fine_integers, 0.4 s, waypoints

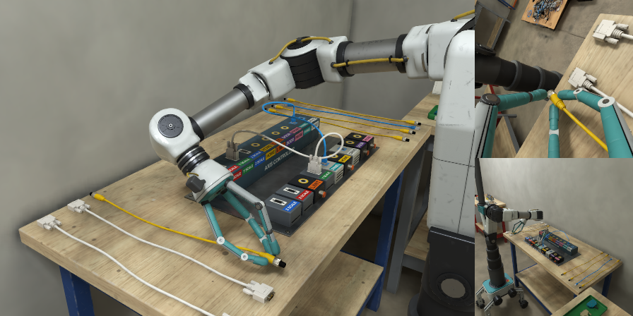R 298 90 57, -78 1 -63, 63 -1 -78, 17, tips 0 -18 200, 12 7 202, -12 7 201. Base. Camera -20 639 532, 52 -75 -41, -82 -58 0
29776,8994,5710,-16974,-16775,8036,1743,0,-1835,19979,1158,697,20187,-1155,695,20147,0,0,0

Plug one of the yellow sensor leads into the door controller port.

29847,6110,5710,-16954,-16759,8041,201,0,-1856,19985,256,582,19920,-249,632,19902,49,2107,-26
